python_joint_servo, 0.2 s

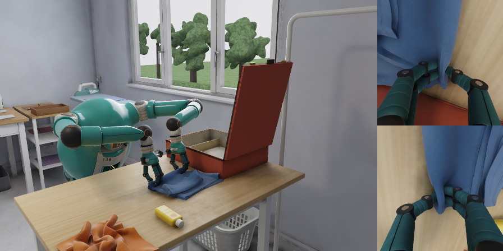R joints 118 52 -81 104 -97 80 -107, 537 -59 24, 20 2 -98, 97 11 20, 6, tips 0 -10 143, 12 12 146, -12 13 145. L joints 116 63 -80 111 -96 82 -99, 521 130 23, 17 2 -99, -98 -10 -17, 11, tips 0 18 145, 12 -12 146, -12 -9 147. Torso joints 334. Base. Camera 1547 -903 624, -66 71 -25, 73 68 -1
right.servo_j([2.061, 0.913, -1.408, 1.820, -1.696, 1.403, -1.865])
right.gripper.move(0.006)
right.move_thumb(0.000, -0.010, 0.143)
right.move_index(0.012, 0.012, 0.146)
right.move_middle(-0.012, 0.013, 0.145)
left.servo_j([2.016, 1.095, -1.392, 1.941, -1.668, 1.432, -1.722])
left.gripper.move(0.011)
left.move_thumb(0.000, 0.018, 0.145)
left.move_index(0.012, -0.012, 0.146)
left.move_middle(-0.012, -0.009, 0.147)
torso.move(0.334)
base.move(0.000, 0.000, 0.000)

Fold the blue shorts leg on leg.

right.servo_j([2.058, 0.911, -1.411, 1.816, -1.694, 1.402, -1.868])
right.gripper.move(0.000)
right.move_thumb(0.000, 0.012, 0.130)
right.move_index(0.012, -0.007, 0.137)
right.move_middle(-0.012, -0.005, 0.137)
left.servo_j([2.012, 1.093, -1.395, 1.936, -1.667, 1.430, -1.725])
left.gripper.move(0.000)
left.move_thumb(0.000, -0.008, 0.132)
left.move_index(0.012, 0.008, 0.136)
left.move_middle(-0.012, 0.014, 0.135)
